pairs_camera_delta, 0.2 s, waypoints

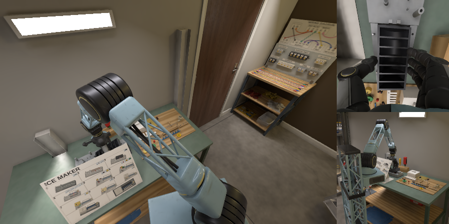R -445 265 932, 0 72 69, -54 -59 61, 81, tips 0 -53 176, 30 44 177, 0 52 178, -30 51 178. Base. Camera 928, 0 -73 -69

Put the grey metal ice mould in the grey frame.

position x=+1 y=-2 z=-2 rotation rx=-0.1 ry=+0.0 rz=+0.0 grip=-15 thumb thumb_x=+0 thumb_y=+8 thumb_z=+0 index index_x=+0 index_y=+0 index_z=+0 middle middle_x=+0 middle_y=-7 middle_z=+0 ring ring_x=+0 ring_y=-8 ring_z=+0 | base forward=+0 left=+0 turn_left=+0.0
